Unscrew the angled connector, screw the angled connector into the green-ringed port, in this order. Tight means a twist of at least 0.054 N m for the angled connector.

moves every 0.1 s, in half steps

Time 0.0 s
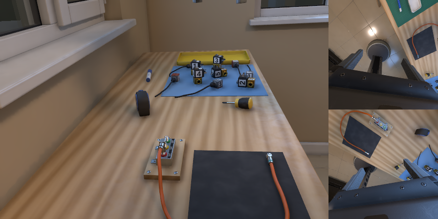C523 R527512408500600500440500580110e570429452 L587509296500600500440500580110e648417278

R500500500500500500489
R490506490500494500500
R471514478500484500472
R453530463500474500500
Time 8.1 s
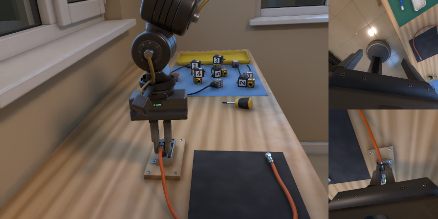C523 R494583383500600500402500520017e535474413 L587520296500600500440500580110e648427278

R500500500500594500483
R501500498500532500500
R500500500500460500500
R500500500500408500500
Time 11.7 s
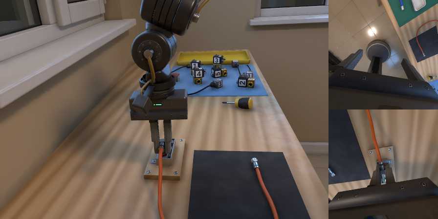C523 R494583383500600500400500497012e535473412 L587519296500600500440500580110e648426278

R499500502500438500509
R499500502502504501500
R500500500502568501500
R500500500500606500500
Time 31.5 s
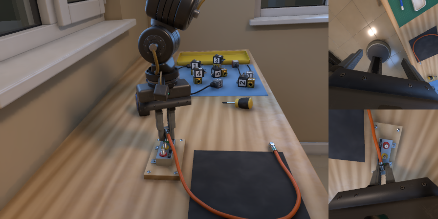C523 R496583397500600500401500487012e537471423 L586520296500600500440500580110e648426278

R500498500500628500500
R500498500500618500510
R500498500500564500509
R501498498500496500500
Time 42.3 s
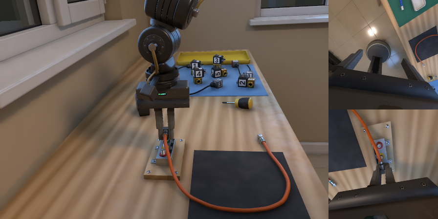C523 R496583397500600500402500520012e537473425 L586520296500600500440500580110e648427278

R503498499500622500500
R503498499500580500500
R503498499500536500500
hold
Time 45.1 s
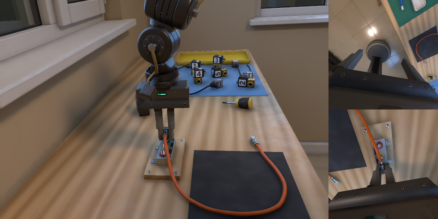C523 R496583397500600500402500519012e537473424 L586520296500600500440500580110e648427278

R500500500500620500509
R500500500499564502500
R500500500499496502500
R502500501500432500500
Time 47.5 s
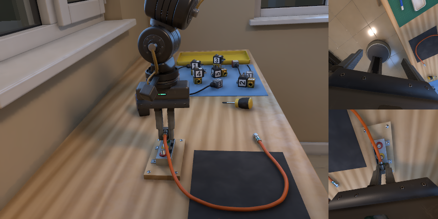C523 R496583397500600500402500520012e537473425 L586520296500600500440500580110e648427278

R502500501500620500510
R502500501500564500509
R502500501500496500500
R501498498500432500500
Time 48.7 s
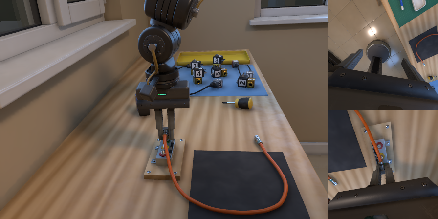C523 R496583397500600500402500519012e537473425 L586520296500600500440500580110e648427278

R502500501500622500500
R502500501500582500500
hold
hold
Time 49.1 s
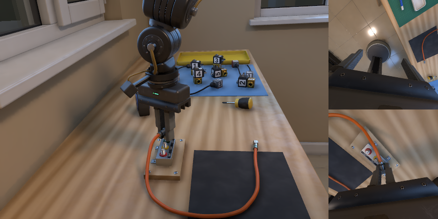C523 R496583397500600500422500562012e537476428 L586520296500600500440500580110e648427278

hold
R502500501500482500510
R502500501500460500500
R502500501500424500500
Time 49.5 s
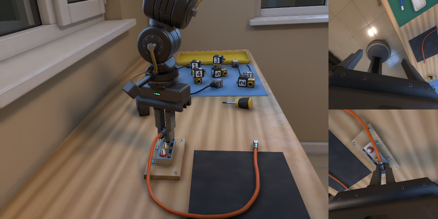C523 R496583397500600500412500548020e537476427 L587520296500600500440500580110e648427278

R502500501500392500500
R499498497500372500500
R499498497500380500478
R500498500500436500500
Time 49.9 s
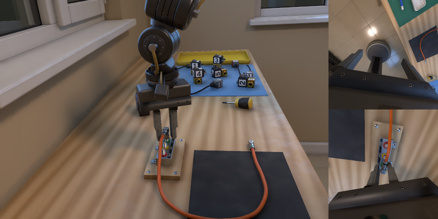C523 R496583397500600500404500471022e537472423 L587520296500600500440500580110e648427278

R500498500500504500500
R502500501500570500500
R501500498500608500500
R501500498500626500500
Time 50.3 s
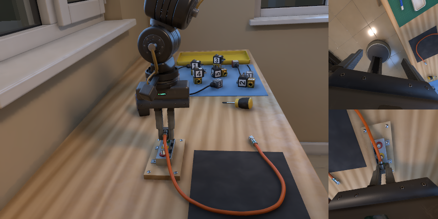C523 R496583397500600500402500520012e537473425 L586519296500600500440500580110e648427278

R500500500500622500500
R500500500500586500500
R500500500500544500500
R500500500500516500500
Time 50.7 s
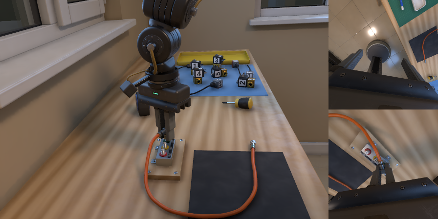C523 R496583397500600500424500565012e537476428 L587519296500600500440500580110e648427278

hold
hold
hold
hold
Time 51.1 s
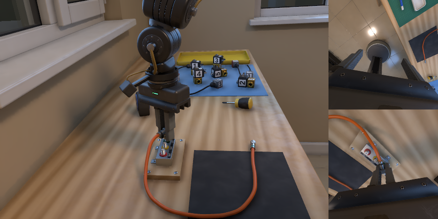C523 R496583397500600500425500566012e537477428 L587519296500600500440500580110e648427278

hold
R498502499
hold
hold
hold
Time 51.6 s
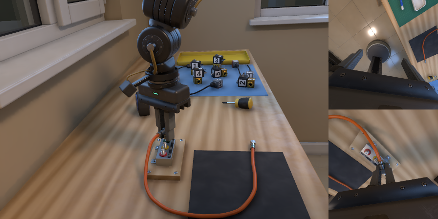C523 R496583397500600500425500566012e537477428 L587519296500600500440500580110e648427278

R498502499500482500510
R498502499500460500500
R498502499500424500500
R500500500500394500500
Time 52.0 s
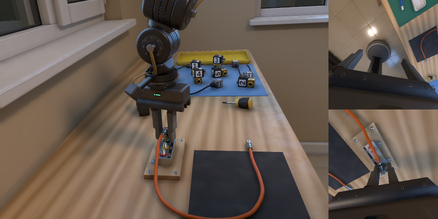C523 R496583397500600500406500535022e537475426 L586520296500600500440500580110e648427278

R503498499500376500500
R503498499500380500478
R500498500500434500500
R500500500500500500500
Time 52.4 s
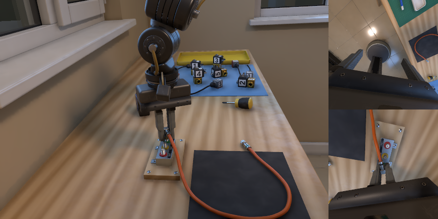C523 R496583397500600500403500475012e537472423 L587519296500600500440500580110e648427278

R499500497499562502500
R498500499500600500500
R500500500500620500500
R500500500500622500500
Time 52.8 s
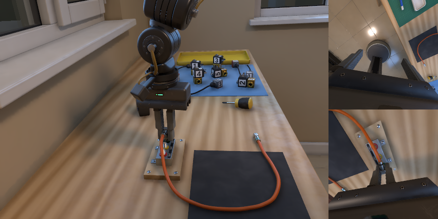C523 R496583397500600500408500540012e537475426 L587519296500600500440500580110e648427278

R500500500500588500500
R498500499500544500500
R498500499500516500500
hold
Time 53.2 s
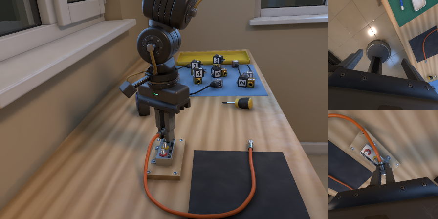C523 R496583397500600500425500566012e537477428 L587519296500600500440500580110e648427278

hold
R500500500499512502500
R500500500499522502500
R500500500500522500500
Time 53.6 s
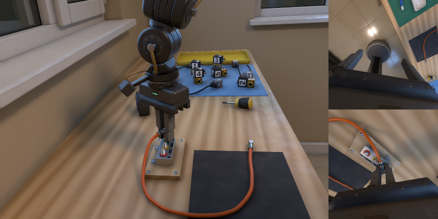C523 R496583397500600500430500571012e537477429 L587520296500600500440500580110e648427278

R500500500500514500500
R500500500500508500500
hold
hold
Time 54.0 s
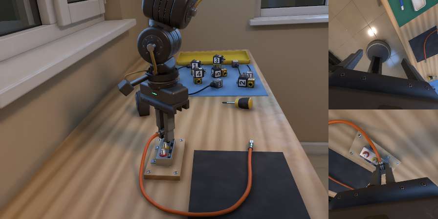C523 R496583397500600500435500576012e537477429 L587519296500600500440500580110e648427278

R500500500500506500500
R500500500500512500512
hold
hold
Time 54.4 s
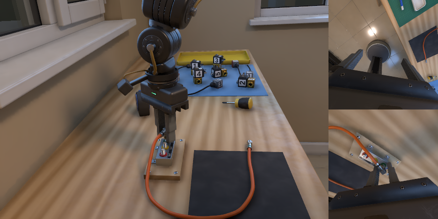C523 R496583397500600500439500579024e537478429 L587520296500600500440500580110e648427278

hold
R501498498
R500488500500490500500
R500474500500480500506
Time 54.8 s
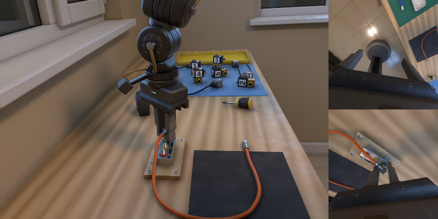C523 R496583397500600500437500578024e537477429 L586520296500600500440500580110e648427278

R500454500500476500500
R501436498500476500520
R501416498500480500500
R503406499500486500516
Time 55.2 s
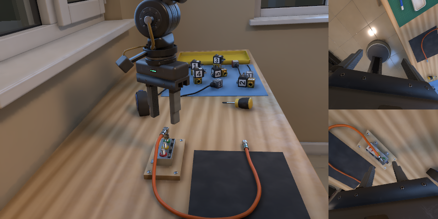C523 R496568397500600499425500566056e540470430 L587520296500600500440500580110e648427278

R500410500
R500426500
R500456500
R500482500
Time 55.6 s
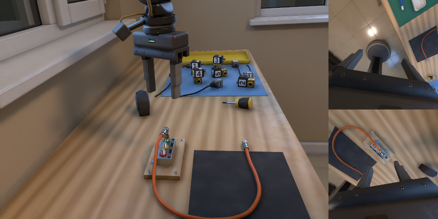C523 R496556397500600499424500565059e543461431 L587519296500600500440500580110e648427278

hold
hold
hold
hold
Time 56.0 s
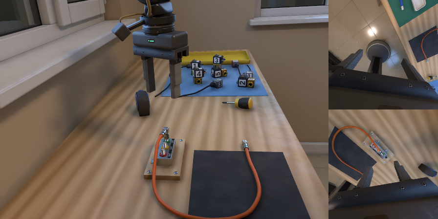C523 R496556397500600500424500565059e543461431 L586520296500600500440500580110e648427278

hold
hold
hold
hold
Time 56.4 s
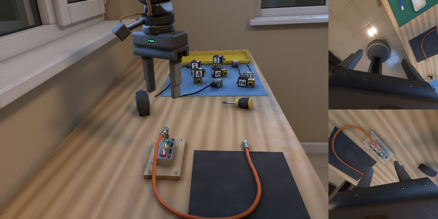C523 R496556397500600500424500565059e543461431 L586520296500600500440500580110e648427278

hold
hold
hold
hold
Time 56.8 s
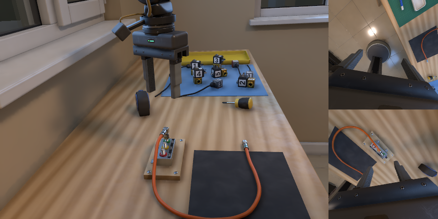C523 R496556397500600500424500565059e543461431 L586520296500600500440500580110e648427278

done
